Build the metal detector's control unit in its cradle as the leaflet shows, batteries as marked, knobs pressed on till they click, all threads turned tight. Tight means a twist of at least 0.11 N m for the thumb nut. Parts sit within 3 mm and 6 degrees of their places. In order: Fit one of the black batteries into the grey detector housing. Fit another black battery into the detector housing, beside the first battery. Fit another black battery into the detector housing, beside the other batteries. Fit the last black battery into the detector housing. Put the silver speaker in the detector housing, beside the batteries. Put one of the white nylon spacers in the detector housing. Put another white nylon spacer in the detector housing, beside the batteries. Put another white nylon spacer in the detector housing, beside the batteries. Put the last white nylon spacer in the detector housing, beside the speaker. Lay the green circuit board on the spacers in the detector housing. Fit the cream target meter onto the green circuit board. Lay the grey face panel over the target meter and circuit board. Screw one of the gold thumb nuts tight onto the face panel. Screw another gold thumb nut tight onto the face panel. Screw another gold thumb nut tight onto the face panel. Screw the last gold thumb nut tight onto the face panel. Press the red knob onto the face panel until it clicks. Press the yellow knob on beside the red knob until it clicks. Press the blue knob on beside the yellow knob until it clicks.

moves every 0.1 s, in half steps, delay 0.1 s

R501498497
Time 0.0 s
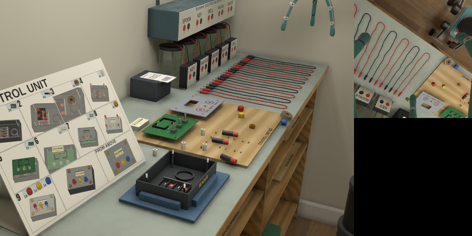C523 R622589687500600500464500407175t500404700i583548700m417548700e710520694

B500504499
B500514498
B500529495
B500543493
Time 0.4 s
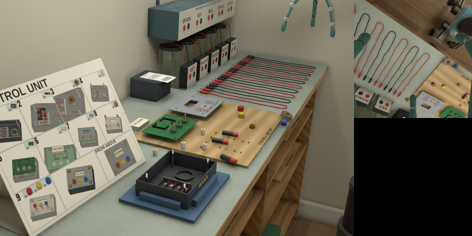C523 R622590686500600499463499407175t500404700i583548700m417548700e710520692

R493490479 B499554491
B499560490
B500562490
B500560490
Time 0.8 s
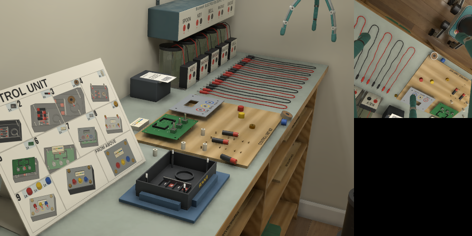C523 R616589662500600500461500408175t500404700i583548700m417548700e704521671

B500555491
B499546492
B500535494
B500522496
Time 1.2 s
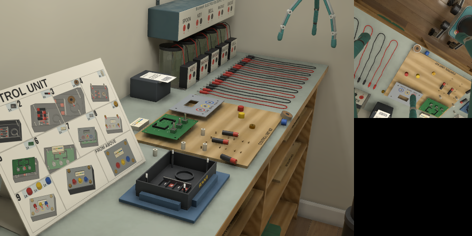C523 R610588640500600500458501409175t500404700i583548700m417548700e699520642

hold
hold
hold
hold
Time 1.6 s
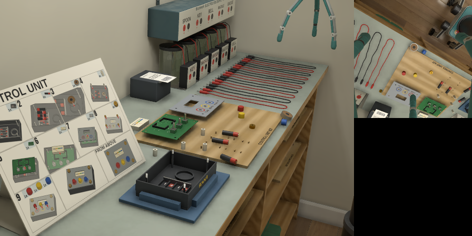C523 R610589640500600500458500409175t500404700i583548700m417548700e699520640

hold
hold
hold
hold
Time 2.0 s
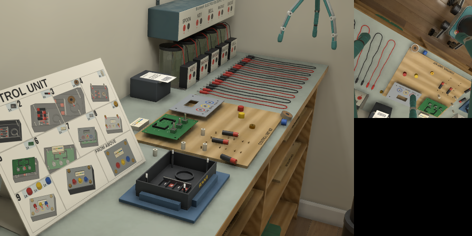C523 R610589640500600500458500409175t500404700i583548700m417548700e699520641

hold
hold
R498498496500498500500 B500500500
R487504487500482500500t500506500i495497500m505497500
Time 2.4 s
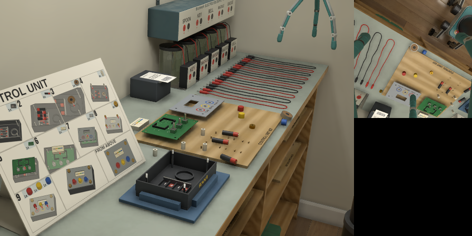C523 R610589639500600500458500409175t500404700i583548700m417548700e698520641

R470512470500462500500t500512500i490494500m510494500
R446524451500432500500t500512500i490494500m510494500
R428534436500410500500t500511500i491495500m509495500
R417540428500394500500t500511500i490495500m510495500
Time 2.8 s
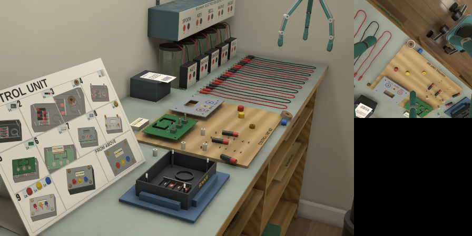C523 R604591635500600500481500402153t500417700i572541700m428541700e694523644

R411544421500386500500t500511500i491495500m509495500
R411546419500384500500t500511500i491495500m509495500
R410550418501382502500t500511500i491494500m509494500
R410552418501382502500t500511500i491494500m509494500e378570521
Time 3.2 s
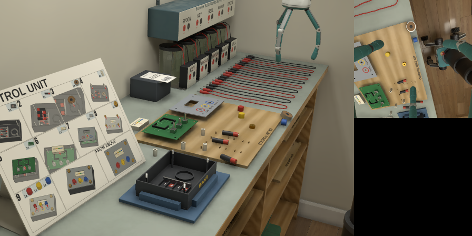C523 R590599623501600500542500409125t500432700i560535700m440535700e675535652

R410556418501382502500t500511500i490494500m510494500e377570510
R411556420500384500500t500511500i490495500m510495500e378566503
R411560420500384500500t500511500i490495500m510495500
R411562420500382500500t500512500i490494500m510494500
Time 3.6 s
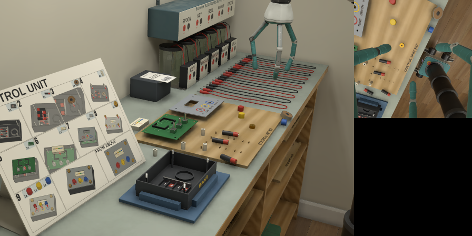C523 R576608610501600500589500454095t500447700i547527700m453527700e653548655

R411564420501382502500t500512500i490494500m510494500
R411566420499382503500t500512500i490494500m510494500
R411568420499382503500t500512500i489494500m511494500
R411572420499382503500t500513500i489494500m511494500
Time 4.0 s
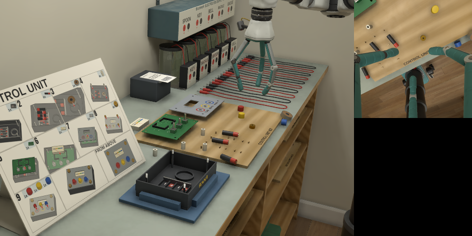C523 R561619598501600500598499518065t500463700i535520700m466520700e632558651

R411574420501382502500t500511500i489494500m511494500
R411576420501384502500t500506500i495497500m505497500
R415574424501388502500i495497500m505497500
R428564436501404502500t500507498i491495498m509495498
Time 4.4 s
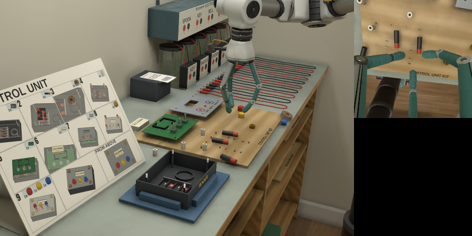C523 R546631586501600500567499574039t500476700i523514700m477514700e614566644

R446548451501426502500t500501500i498499500m502498500
R467528470499454503500t500498500i501500500m499500500
hold
Rt500499500
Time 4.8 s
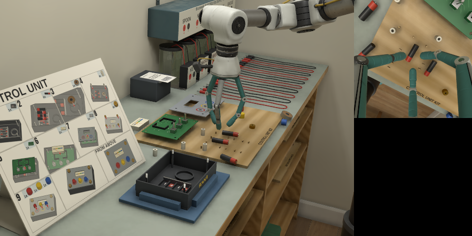C523 R537639578500600500533499594034t500477699i520512699m480511699e603569637

hold
R501498497500500500500
hold
hold
R507524501500502500500
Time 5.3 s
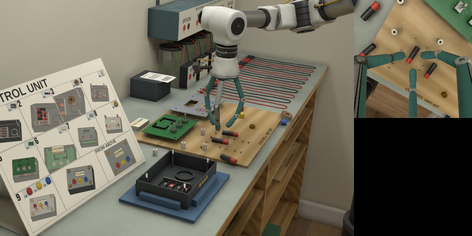C523 R537640578500600500531500595035t500476699i521512699m479512699e603569637

R511548504500504500500
R512566505502506499500
R508564503
R504544500
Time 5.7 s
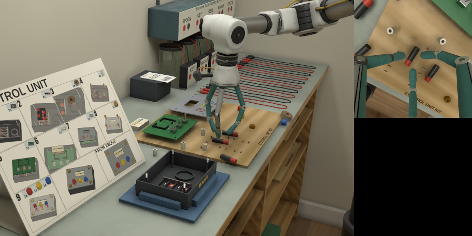C523 R538647579500600500533500594035t500476699i521512699m479512699e605571637

hold
hold
Rt500502500i498499500m502499500
Rt500505500i496498500m504498500
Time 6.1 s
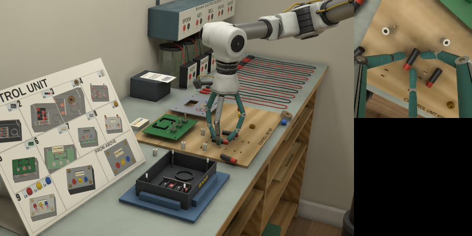C523 R538651579500600500534500594035t500476699i521512699m479512699e606574636

Ri496498500m504498500
Rt500505500i496498500m504498500
Rt500505500i496498500m504498500
Rt500505500i496498500m504498500
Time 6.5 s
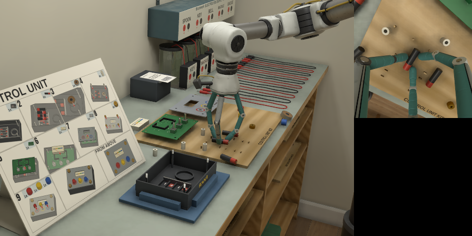C523 R538651579500600500534500594023t500483699i516509699m484509699e606574636

Rt500501500i496498500m504498500
Rt500499500i496497500m504497500
Ri496497500m504497500
Ri496497500m504497500
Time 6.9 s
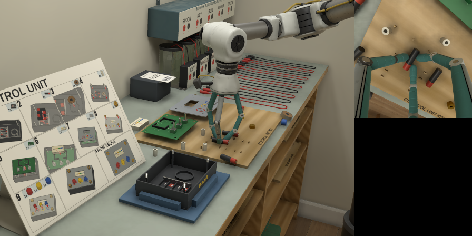C523 R538651579500600500534499594016t500483700i511507700m489507700e606574636

Ri495497500m505497500
Ri495496500m505496500
Ri495496499m505496499
Ri498498499m502498499
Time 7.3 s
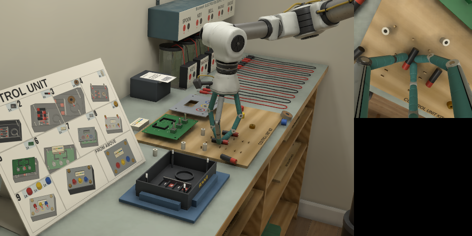C523 R538651579500600500534499594011t500482700i507505700m493505700e606574636

Rt500507498i494495497m506495497
Rt500512496i488492494m512492494
Rt500515495i485490492m515490492
hold
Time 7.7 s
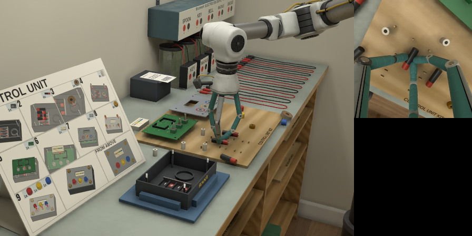C523 R538651579500600500534500594006t500483699i504504699m496504699e606574636

hold
Ri486491494m514491494
hold
hold
R500498496
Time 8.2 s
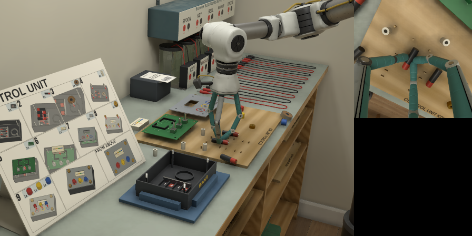C523 R538651579500600500534500594006t500483699i504504699m496504699e606574636

hold
hold
Rt500511496i489492494m511492494
R501496497t500504498i500498498m500498498
Rt500496500i512505500m488505500
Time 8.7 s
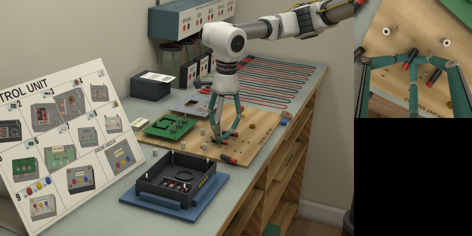C523 R538651579500600500534499594006t500483699i504504699m496504699e605574636

Rt500493501i516507501m484507501
Rt500493501i516508502m484508502
Ri507504501m493504501
Rt500499500i501501500m499501500
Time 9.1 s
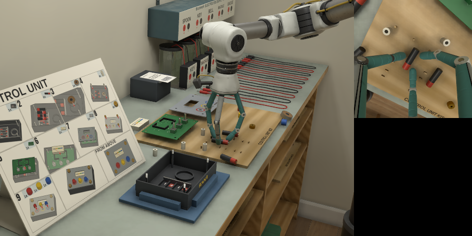C523 R538651579500600500534499594035t500476700i521512700m479512700e605574636

hold
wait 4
R501486497
R503464496
R501442497
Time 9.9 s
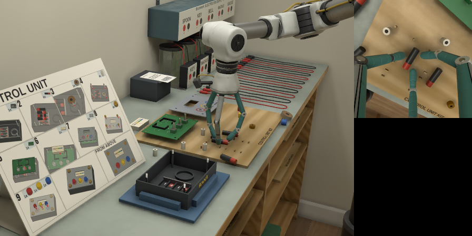C523 R538650579500600501534499594035t500476700i521512699m479512699e605573636

R501432497
R501442497
hold
R503482496
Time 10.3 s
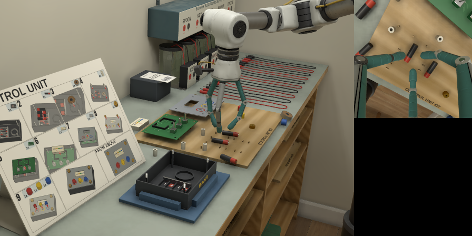C523 R538641579500600500534500594035t500476700i521512699m479512699e604570638

hold
hold
hold
R500524496
R500548496498500501500
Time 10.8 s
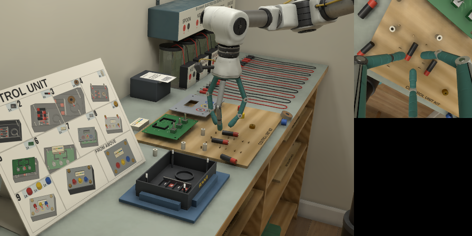C523 R539640579500600500534499594035t500476700i521512699m479512699e604569638

R500566496
R500564496
R501544497
hold
